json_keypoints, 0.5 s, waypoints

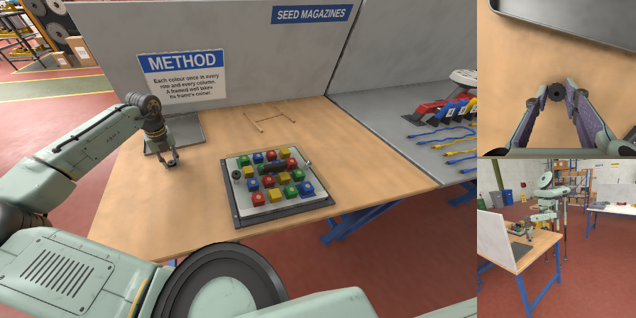R 701 159 21, 0 0 -100, 37 -93 0, 31. Base. Camera 233 -17 498, 66 -14 -74, -21 -98 0
{"arm": {"points": [700.2, 159.2, 141.2, 691.4, 182.7, 21.1, 709.9, 135.7, 21.2]}, "base": [0.0, 0.0, 0.000]}

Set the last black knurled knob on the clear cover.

{"arm": {"points": [699.8, 157.2, 155.4, 693.3, 174.8, 35.4, 707.3, 139.6, 35.4]}, "base": [0.1, 0.0, 0.000]}
